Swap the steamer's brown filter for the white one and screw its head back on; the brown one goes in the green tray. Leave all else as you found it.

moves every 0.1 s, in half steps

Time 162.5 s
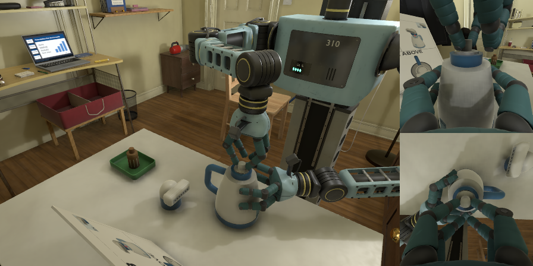C532 R529590365499600500416500555018t518481631i519516631m481510630r481489630e504540437 L527608361400500500500501600070t518542631i519457631m481444631r481556631e658595364

Rt500487500i500514500m500518501r500484501 Li498541491m498539499r498464500
Rt500491500i500512500m500516501r500485501 Li498541491m498539499r498464500
Rt500495500 Li498541491m498538499r498464500
Li498541491m498538499r498464500
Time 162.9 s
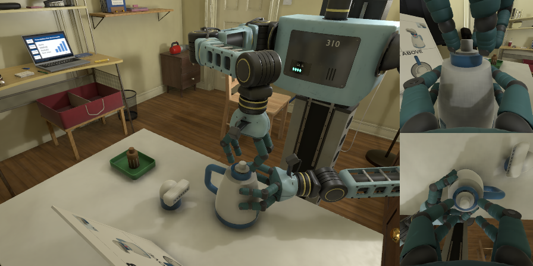C532 R528591365499600500416500555039t518472631i519527631m481526631r481474631e504540437 L527608361400500500500501600070t518542631i519457631m481444631r481556631e658595364

R498482502t500490500i500511500m500513500r500487500 Li498541491m498539499r498464500
R493454503t500478500i500522500m500523500r500477500 Li498541491m498539499r498464500
R471440504500502500500m500522500r500478500 Li498541491m498539499r498464500
R432448508500504500500 Li498541491m498538499r498464500
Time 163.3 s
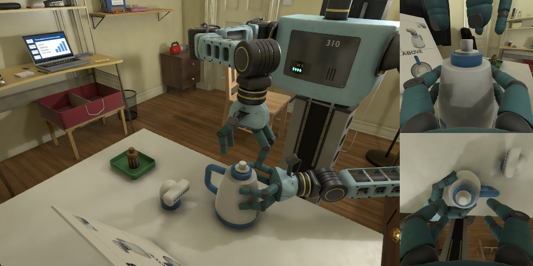C532 R526584365499600500417500555077t518452631i519546631m481545631r481454631e503537437 L527608361400500500500501600070t518542631i519457631m481444631r481556631e658595364

R395472511500506500500m500507500 Li498541491m498538499r498464500
R373492511500506498500i500503500 Li498541491m498538499r498464500
R362506514500506498500 Li498541491m498539499r498464500
R358514513500506500500 Li498541491m498539499r498464500
